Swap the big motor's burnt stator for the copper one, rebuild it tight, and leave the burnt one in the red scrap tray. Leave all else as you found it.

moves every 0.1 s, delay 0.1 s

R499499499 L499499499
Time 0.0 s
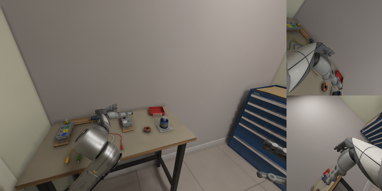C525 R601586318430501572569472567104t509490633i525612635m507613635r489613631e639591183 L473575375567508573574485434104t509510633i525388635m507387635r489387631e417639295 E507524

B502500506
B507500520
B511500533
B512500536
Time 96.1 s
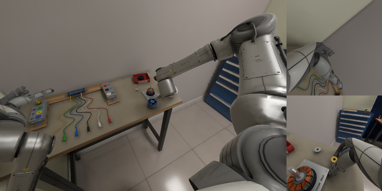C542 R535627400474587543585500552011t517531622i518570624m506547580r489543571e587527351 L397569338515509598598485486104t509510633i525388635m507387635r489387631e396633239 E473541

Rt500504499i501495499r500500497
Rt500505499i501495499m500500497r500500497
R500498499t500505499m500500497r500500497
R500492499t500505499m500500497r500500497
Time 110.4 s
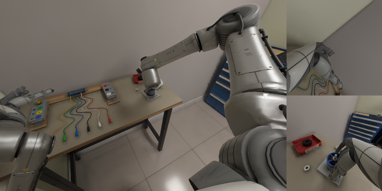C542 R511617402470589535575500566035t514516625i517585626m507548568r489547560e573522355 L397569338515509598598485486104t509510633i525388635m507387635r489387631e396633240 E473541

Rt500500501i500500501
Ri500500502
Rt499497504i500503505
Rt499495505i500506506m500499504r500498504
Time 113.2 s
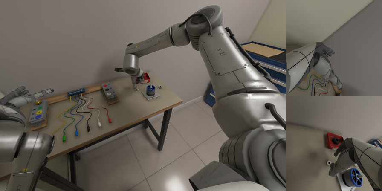C542 R488618412500600500529500596015t516529622i518573624m507547580r489543571e550522359 L397569337515509598598485486104t509510633i525388635m507387635r489387631e396633240 E473541

R500519499
R500516499
R500510499t500502500i500498500
R500506499t501505500i501495500
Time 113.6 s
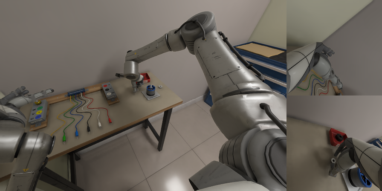C542 R488626411500600500529500596015t516529622i518573624m507547580r489543571e548526360 L397569337515509598598485486104t509510633i525388635m507387635r489387631e396633239 E473541

R500503499
R501501499t501505500i501495500
Rt500501500i500499500
Rt500504499i500496499m500500499r500500499
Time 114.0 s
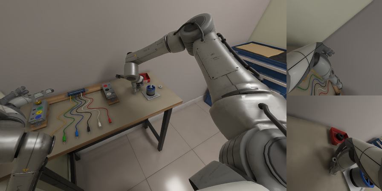C542 R488628412500600500529500596007t517534622i519568623m507547580r489543571e547528360 L397569337515509598598485486104t509510633i525388635m507387635r489387631e396633239 E473541

Rt501507498i501493497m500500496r500500497
R500500499t500509497i501491496
Rt500508497m500500497r500500497
Rt500507498i501493498m500500497r500500497
Rt500504499i501496499m500500497r500500497
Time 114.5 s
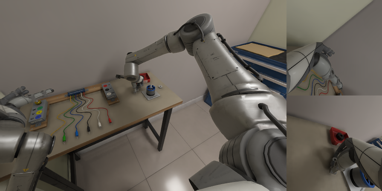C542 R488628412500600500529500596005t517536622i519566622m507547576r489543568e547528360 L397569337515509598598485486104t509510633i525388635m507387635r489387631e396633239 E473541

R500498499t500503500i500497500m500500497r500500497
R500492499m500500497r500501497
R501484499t500503499
R505474497500501500500t500504499m500501498
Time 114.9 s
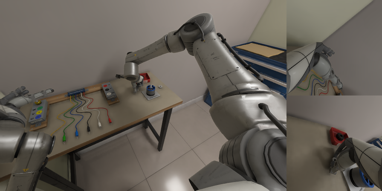C542 R488627412500600500529500596006t517535622i518567623m507547572r489544564e547527360 L397569337515509598598485486104t509510633i525388635m507387635r489387631e396633239 E473541

R510467494t500504499r500501499
R520466489500503500500
R530469485500505500500t500504499i501495498
R536473483499505500500t500505498m500500499r500501499
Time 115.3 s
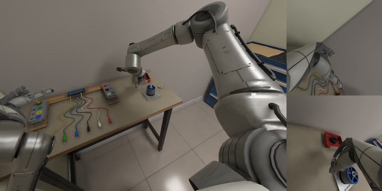C542 R492614409500600501531499595006t517535622i518567624m507548570r489545563e555519357 L397569337515508598598485486104t509510633i525388635m507387635r489387631e396633239 E473541

R538477482499506500500t500507498i501494497m500500498r500501498
R532484484499505500500t500508498i501493497
R523491488499504499500t500508498i501492497m500501499
R514499493t500508497m500501499e505497497
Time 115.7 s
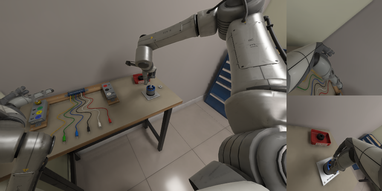C542 R507604403499600500539500592005t517536622i518566623m507548569r489546561e570512352 L397569337515508598598485486104t509510633i525388635m507387635r489387631e396633239 E473541

R506505497t500507497i501493497
R501506498500500500500t500503499i501497499
R501505499t499502499m500499501r500500501
Rt499503499m500499502
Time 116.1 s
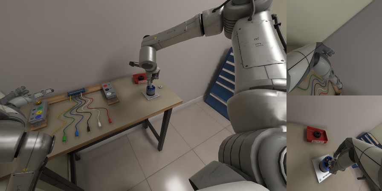C542 R511606401500600500540500592006t517536622i518566623m507549568r489546561e572511351 L397569338515509598598485486104t509510633i525388635m507387635r489387631e396633239 E473541

Rt499503499i500497499
Rt500504499r500499501
hold
hold
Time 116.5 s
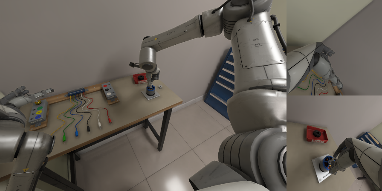C542 R511606401500600500540500591006t517535622i518566623m507548570r489546562e572512351 L397569338515509598598485486104t509510633i525388635m507387635r489387631e396633239 E473541

R499500499
R499501500
R500502500
R500503499
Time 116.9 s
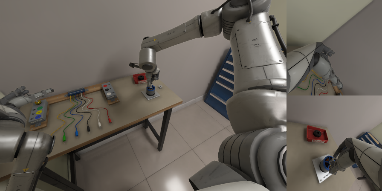C542 R511607401500600500540500591006t517535622i518566623m507548570r489545562e571512352 L397569338515509598598485486104t509510633i525388635m507387635r489387631e396633239 E473541

R500504499
R500504499
R500504499t500504499i501496498m500500501
R500504499t500504499
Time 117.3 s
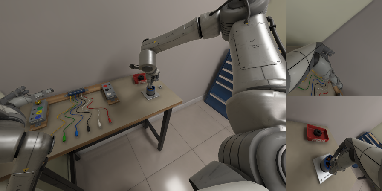C542 R511609401500600500540500591006t517535622i518566623m507548570r489545562e571513352 L397569338515509598598485486104t509510633i525388635m507387635r489387631e396633239 E473541

R500504499t500504499
R500504499t499504499i500497499
R500504499t499504499
R500504499t499504499
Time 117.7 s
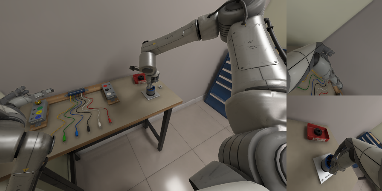C542 R511611401500600500540500591006t517535622i519566623m507548571r489545562e570514353 L397569338515509598598485486104t509510633i525388635m507387635r489387631e396633239 E473541

R500504499t500505499i501496499
R500504499t500504499m500500499
Rt499504499
Rt499505499
Rt499506498i500495498m500500499r500501499
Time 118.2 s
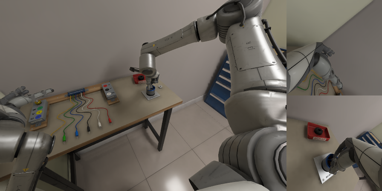C542 R511613402500600500540500591006t517535622i519566623m507548570r489545562e570515353 L397569338515509598598485486104t509510633i525388635m507387635r489387631e396633240 E473541

Rt500507498i501494498
Rt500506498i501495498
R501500499t500502500i501498500
R501499499500499500500t500499500i500501500m500500501r500499501
